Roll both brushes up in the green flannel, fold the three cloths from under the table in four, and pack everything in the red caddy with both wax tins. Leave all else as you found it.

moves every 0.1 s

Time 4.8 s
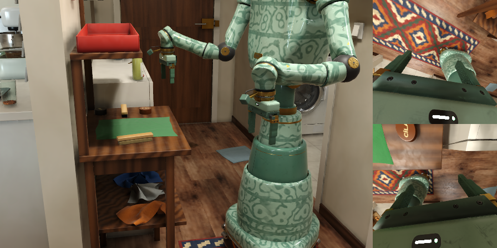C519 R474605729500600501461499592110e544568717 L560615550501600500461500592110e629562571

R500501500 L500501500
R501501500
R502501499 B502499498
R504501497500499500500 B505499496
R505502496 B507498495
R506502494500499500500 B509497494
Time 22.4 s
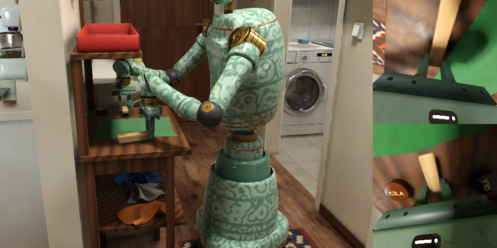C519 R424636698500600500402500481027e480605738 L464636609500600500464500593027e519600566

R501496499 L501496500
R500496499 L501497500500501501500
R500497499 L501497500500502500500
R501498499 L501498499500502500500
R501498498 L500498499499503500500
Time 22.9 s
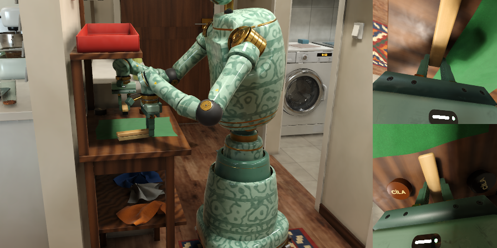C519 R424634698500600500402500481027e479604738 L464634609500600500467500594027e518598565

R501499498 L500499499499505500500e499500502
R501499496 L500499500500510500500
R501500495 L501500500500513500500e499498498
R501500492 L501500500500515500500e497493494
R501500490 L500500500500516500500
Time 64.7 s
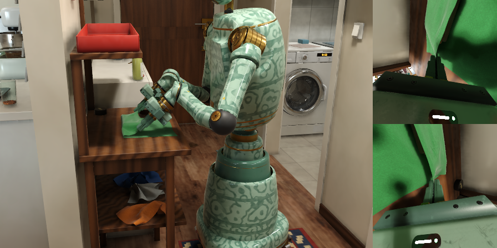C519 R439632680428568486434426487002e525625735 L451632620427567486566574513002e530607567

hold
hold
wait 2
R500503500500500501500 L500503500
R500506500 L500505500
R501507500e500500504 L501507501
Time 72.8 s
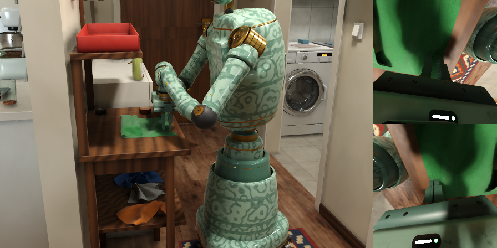C519 R473640671500600500402500481001e492614734 L478639638500600501598500518015e514606579

L495501499e493493497
L495501499e494493497
hold
hold
L500502500
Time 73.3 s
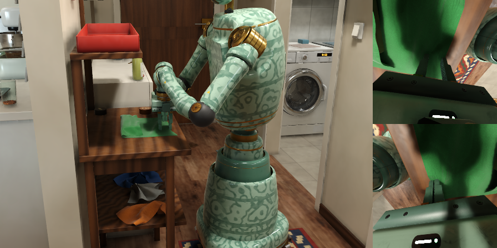C519 R473640671499600500402499481001e492614734 L477638637500600500598500519031e513604578

L500503500e496496497
hold
hold
L500501501500500500500
hold
L500502500
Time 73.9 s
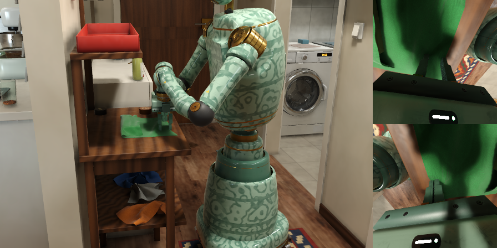C519 R473640671500600500402499481001e492614734 L477639638500600500598500519031e512603577

L501504500
L503505501
L502505501
L501505500
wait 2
L501504500
hold
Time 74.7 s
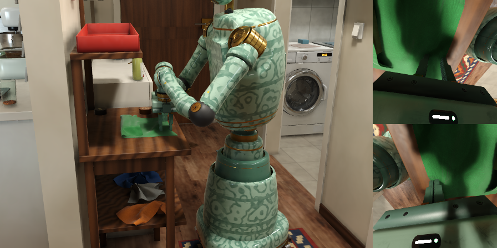C519 R473640671500600500402499481001e492614734 L477639638500600500598500519030e512603577

hold
L501504500500500500496
L500504500
hold
hold
L499503500500500501496
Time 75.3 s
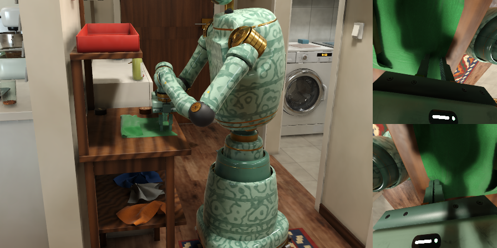C519 R473640671499600500402499481001e492614734 L477639638500600500598499519027e512603577

hold
L499504500500500500497
hold
L500504499500500500497
hold
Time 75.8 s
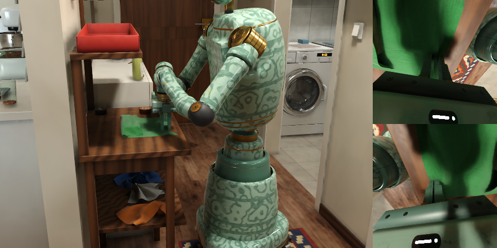C519 R473640671499600500402499481001e492614734 L477639638500600501598499519017e512603577

L499504499500500501497
hold
L499504500499499500496
hold
L498503500500500500497
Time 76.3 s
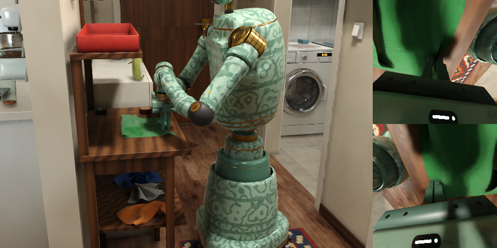C519 R473640671499600500402499481001e492614734 L477639638500600500598500519011e512603577

hold
L499504499500500501495
hold
L499504499500500500500
hold
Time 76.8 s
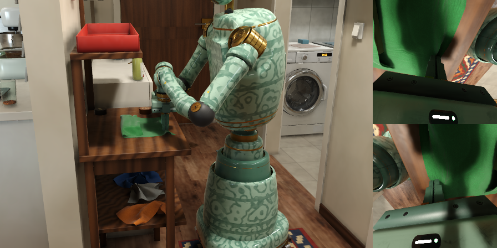C519 R473640671499600500402499481001e492614734 L477639638500600500598500519002e512603577

hold
L500504500
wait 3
L500503500
hold
hold
R498499500 L498499499500500501500
R497494500500500501500 L497494499
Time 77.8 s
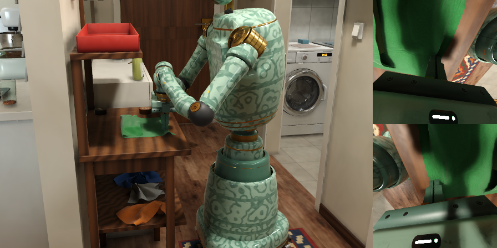C519 R472639671499600500402499481001e491614734 L476639637499600500598501519002e512603577

R496489500500500502500 L496489499499500502500
R495486499500501502500 L495487499499500503500
R493486499500501502500 L494487499
R492487498500500502500 L492488498499500503500
R490487498499500504500 L490488498499500505500
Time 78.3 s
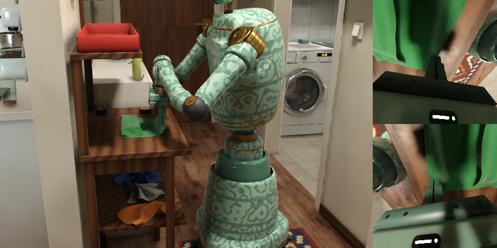C519 R469632670496600500402496482001e484608734 L473632637495600499598505519002e507598575

R488487498498500507500 L489487498499500507500
R485487497498500508500 L486487497498500509500
R483488497499500509500 L484487497498500509500e492488496
R480488496499500509500 L481488496498500509500e493489497
R478489496498500509500 L480490496498500510500e496494499
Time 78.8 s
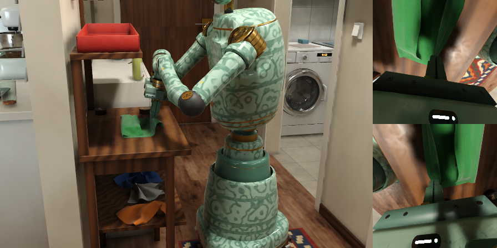C519 R460624668481598497404480482001e479604734 L464625635479598496596521518002e504593574

R477492495498500510500 L479493496498500510500e499501502
R477495495498500510500 L478496496499500509500
R477499495498500507500e500501495 L478499495499500506500
R476501496e500500494 L477500495
R475501496500500502500 L476501496500500502500
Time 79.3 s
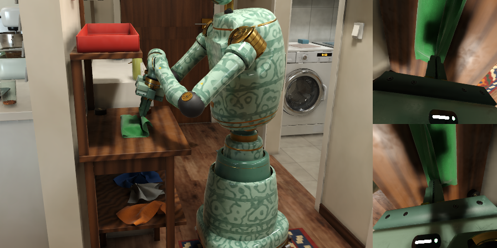C519 R447622666470595494407469482001e479605731 L452623633469595494593531518002e503594576

R475501495500500502500 L476501496500500502500
R476502495 L478502496500500502500
R476502495 L478501496
R477503496500500499500 L479502496500500498500
R478504496501500496500 L480504496501500494500
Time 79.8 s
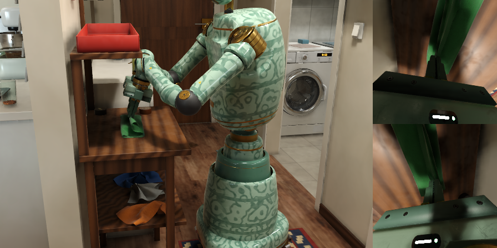C519 R435623664470595495406470482001e480604725 L441623631470595494594531518002e501594579

R478506496501500493500 L482507497502500492500
R479508495501500492500 L484509497502500491500
R482510496502500491500e495491480 L486509497502500491500
R484510497502500491500e496491479 L487508497502500491500
R486509498502500492500e496490480 L489507498502500492500
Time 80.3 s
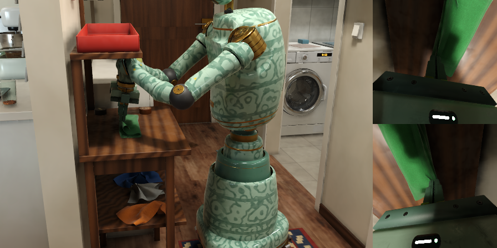C519 R425627662485599497403484482001e477600715 L433627629485599497597515518002e495590585

R488507498502500493500e495489483 L491506498501500493500
R491506498501500493500e495488485 L492505499501500494500
R493505498501500493500e495489486 L493504499501500494500
R494504499501500494500e496489487 L495504499501500494500
R495504499501500495500e496491489 L497504499501500495500
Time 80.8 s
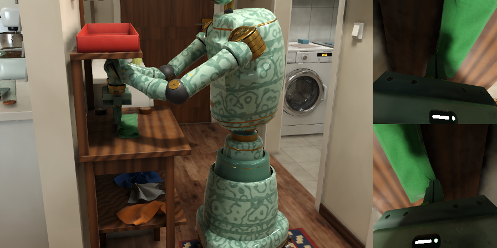C519 R420630661498600500402498482001e474594707 L429629628497600499598503518002e491587590

hold
hold
L500500500500500500500
hold
hold
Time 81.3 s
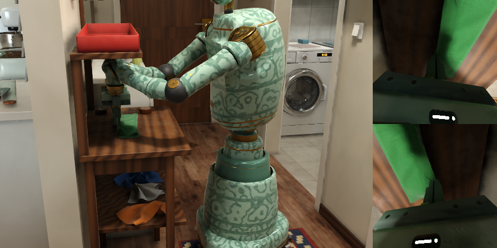C519 R420630661500600500402500482001e474593705 L429630628500600500598500519002e490586591

R498502500 L498502500
R497502499 L497502500
R496502499 L496502499
R496503499 L496503499
R496504499 L496503499
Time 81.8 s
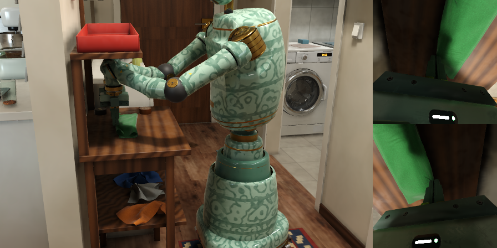C519 R418631660500600500402500482001e474592704 L427631628500600500598500519002e489586592

R497504499 L496504499
R497504500 L497504499
R498503500 L498504500
R499502500 L499503500
hold
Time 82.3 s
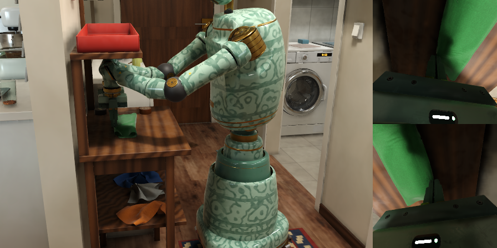C519 R417632660500600500402500482001e474591702 L425632628500600500598500519002e489585594

R500501500
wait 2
R500502500500500500510 L500502500500500500510
R500503500500500500513 L500503500500500500512
R500504499 L499504500
R499504499 L499504500
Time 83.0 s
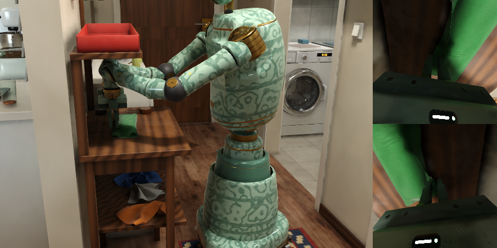C519 R416633660500600500402500482014e474591702 L425633628500600500598500519014e489586594

R498505500 L498504500
R497505500 L497505499
R497505500 L496505499
R497505499 L497505499
R497505499 L497505499
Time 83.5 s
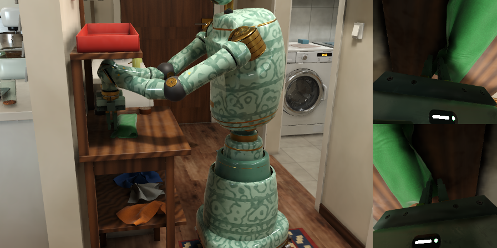C519 R415636660500600500402501482014e474590700 L423635627500600500598500519014e489585596

R497505499 L497505500
L498504500
R500502500
R500501500
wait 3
L501502499
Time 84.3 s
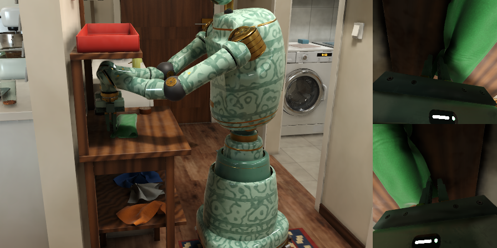C519 R414637660500600500402500482014e474589699 L423636627500600500598500519014e488585596

L501504498
L500505498
L499505497
L499504497
L498503497
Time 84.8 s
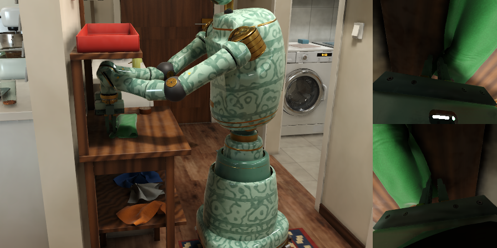C519 R414637660500600500402500482014e474589699 L422638626500600500598500519014e489586596

L496502498
L494501498
L493500497
L492501496499500500500
L491501496
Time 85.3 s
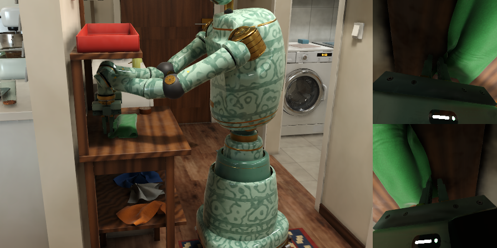C519 R414637660500600500402500482014e474589699 L420638624500600500598500519014e487583598

L491501497
L493500497
L496500497
L498499498
L499498498
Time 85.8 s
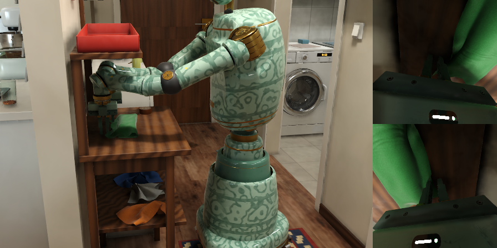C519 R414637660500600500402500482014e474589699 L416638623500600499598500519014e485580601

L499496498
L500494499
L500493499
L500493498
L500494499
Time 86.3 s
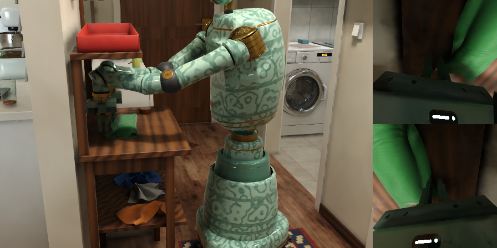C519 R414637660500600500402500482014e474589699 L416635622500600499598500519014e485579600

L501495499
hold
hold
hold
R500498500 L501498499
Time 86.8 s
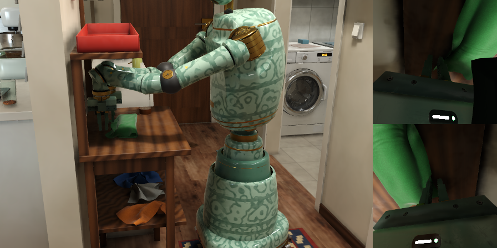C519 R414637660500600500402500482014e474589699 L416633621500600499598500519014e485579599

R501494500 L502495497
R501492500 L503493495
R501491500500500500503 L504493494
R501491500 L505493494
R501491499 L506494493
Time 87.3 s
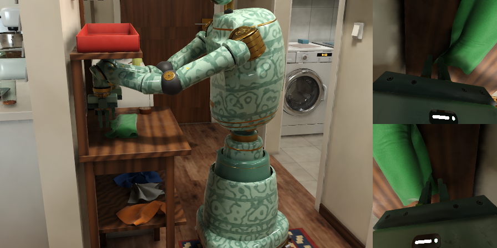C519 R414632660500600500402500482017e473589700 L417630619500600499598500519014e486580595

R502492499 L507495493501500500500
R503493499500500500505 L509496492501500500503
R503495498 L511498491500498500500
R503497498500500500509 L513499490500496500504
R505498498 L517500489500495500500
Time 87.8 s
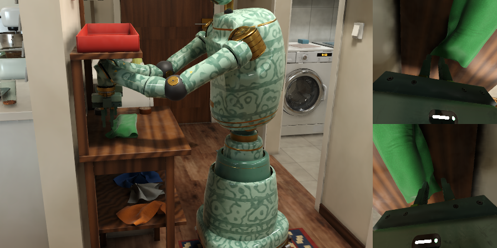C519 R415629659500600500402500482031e473588700 L423628614499600500597501522019e489583588

R507499498500500500511 L521500488500494499503
R510499496 L526501487500493499500
R511499496500500500510 L529501486500493500503
R513500495 L531501486500494500500
R515500495500500500511 L532500486500494499503
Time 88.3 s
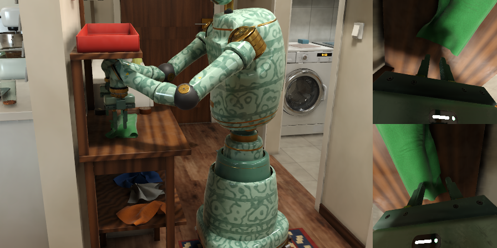C519 R421628656500600500402500482063e474591701 L437627607499600500594501533028e499587574

R515500495e501504505 L532501488501493499500
R515500495500500500509 L531501489501492499503
R514500494 L527501491500492499500e518501481
R513501494500500499504 L524501493500493499500
R512501494 L522501495500492499500
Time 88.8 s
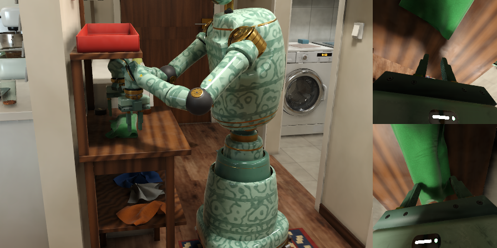C519 R428628654500600500402500482076e476594703 L451627602499600500589500546031e509588563

R512501493500500500504 L521501496500492499500
R513501492 L520501496500492500500
R513501493500500500504 L520501496500492500504
R512501493 L519501496500492500500
R511502494500500500504 L518501497500492499500
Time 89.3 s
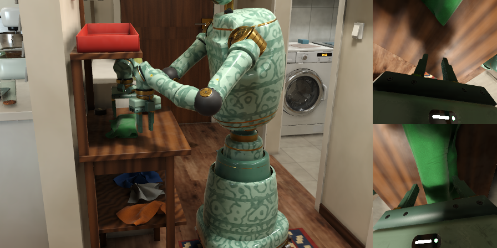C519 R434628650500600500402500482088e478596702 L461627600499600500581501558035e516587556

R509502495 L517501497501491499500
R506502496 L516501497501491500500
R504502497 L515501498500492500500
R502502499 L515501498500492499504
R500503500 L513501499500492499500
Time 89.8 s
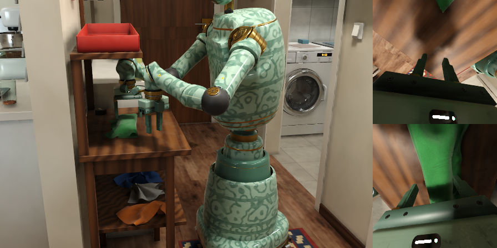C519 R436629648500600500402500482088e479597701 L469627598500600500571500570039e522585551

R500504501500500500503 L511501499500492500500e508500495
R500504500500500500503 L510501499500493500500
R500504501 L509501499500493500500
R500505500 L508501499500494500500
R500506500 L507501500500495500500
